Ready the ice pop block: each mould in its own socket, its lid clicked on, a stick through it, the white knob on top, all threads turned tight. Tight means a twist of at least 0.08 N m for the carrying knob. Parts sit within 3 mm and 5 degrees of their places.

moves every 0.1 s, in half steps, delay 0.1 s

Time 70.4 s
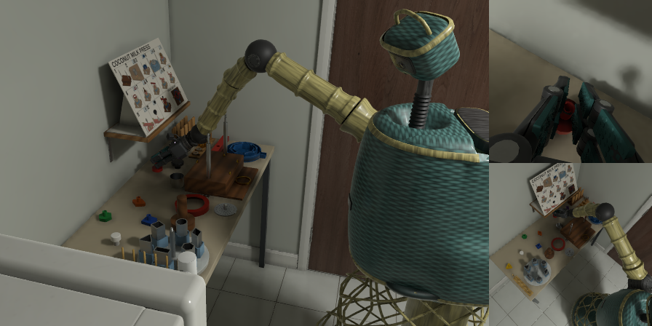C528 R414735704418557497496500600016e520605662

R556414433499480498500e554406483
R533416410500478500500e545418470
R512428396500478500500e532434459
R500436386499476498500e525442454
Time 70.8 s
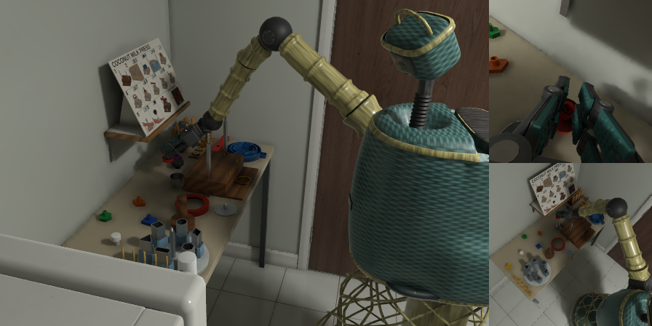C528 R426717690419557485482500598016e531585659

R497444381499474498500e518452452
R500448379500474500500e516456453
R508454376500474500500e516460453
R513458376500474500500e516462453
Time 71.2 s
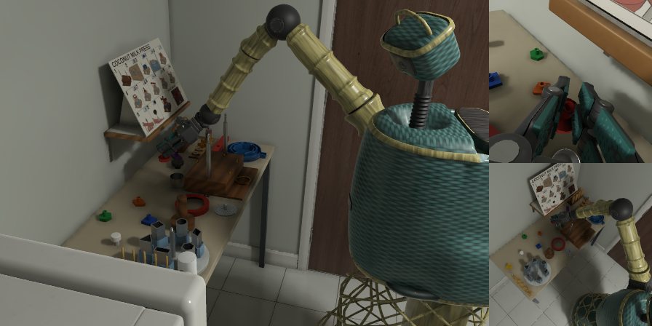C528 R426704665423557471465500594015e535574648

R519464374500474500500e516464453
R526472374499474498500e516468453
R530478376499476498500e515470454
R534482376500478500500e515472454
